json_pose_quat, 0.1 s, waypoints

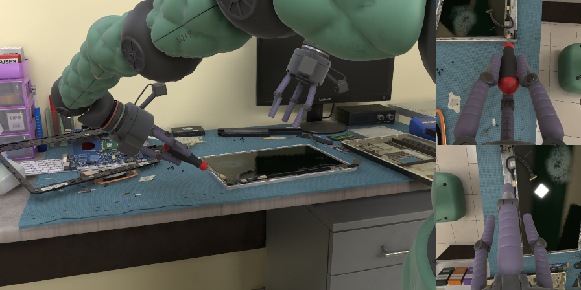R 702 51 150, 1 42 -91, 86 47 23, 51. L 690 289 93, 13 -81 -57, -87 -37 33, 25. Camera -185 429 364, 93 -24 -28, -25 -97 -2
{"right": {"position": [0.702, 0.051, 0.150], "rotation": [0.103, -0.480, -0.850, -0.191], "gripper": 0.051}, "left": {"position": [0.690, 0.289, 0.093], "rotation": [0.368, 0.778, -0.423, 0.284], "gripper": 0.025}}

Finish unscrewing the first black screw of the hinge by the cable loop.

{"right": {"rotation": [0.108, -0.483, -0.848, -0.192]}, "left": {"position": [0.690, 0.286, 0.095], "rotation": [0.366, 0.780, -0.423, 0.279], "gripper": 0.000}}
